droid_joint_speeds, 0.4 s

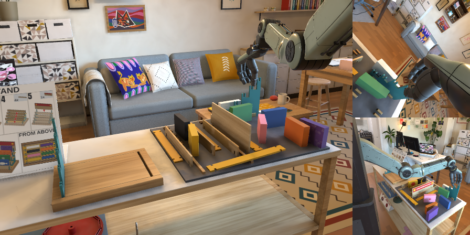R joints 90 48 55 9 -65 -34, 119 -792 179, -18 -11 -98, 48 -88 1, 30, tips 20 31 149, 27 81 150, 5 81 150, -17 82 146. Torso joints 674. Base. Camera 421 419 469, 2 -94 -35, -100 -1 -4

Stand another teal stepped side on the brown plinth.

[0.01, -0.03, -0.19, 0.02, 0.21, -0.05, 0.74, 0.000, 0.000, 0.000, 0.000, 0.000, 0.000, 0.000, 0.000, 0.000, 0.000, 0.000, 0.000, 0.000, 0.000, 0.000, 0.000]
